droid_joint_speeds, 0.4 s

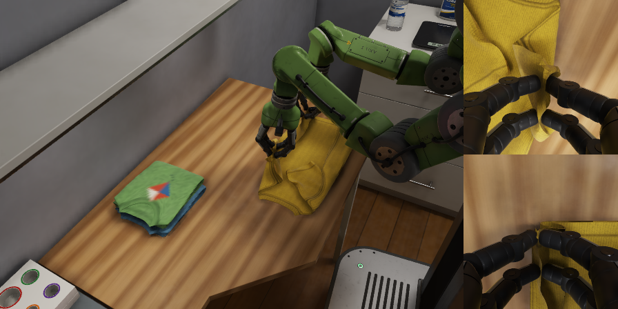R joints 5 -17 22 95 142 114 -35, 418 -227 34, 12 -2 -99, -98 12 -12, 0, tips 18 -9 145, 18 6 143, -18 7 144, -18 -8 144. L joints -29 -7 31 82 129 128 -6, 441 25 82, 10 5 -99, 97 20 11, 0, tips 18 9 144, 18 -7 143, -18 -8 144, -18 8 144. Torso joints 784. Base. Camera 209 790 802, 31 -67 -68, -92 -39 -4

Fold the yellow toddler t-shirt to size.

[-0.01, -0.04, -0.03, 0.06, 0.06, -0.14, 0.10, 1.00, 0.000, 0.000, 0.000, 0.000, 0.000, 0.000, 0.000, 0.000, 0.000, 0.000, 0.000, 0.000, -0.07, -0.03, -0.05, 0.08, -0.04, -0.13, 0.25, 1.00, 0.000, 0.000, 0.000, 0.000, 0.000, 0.000, 0.000, 0.000, 0.000, 0.000, 0.000, 0.000, 0.000, 0.000, 0.000, 0.000]
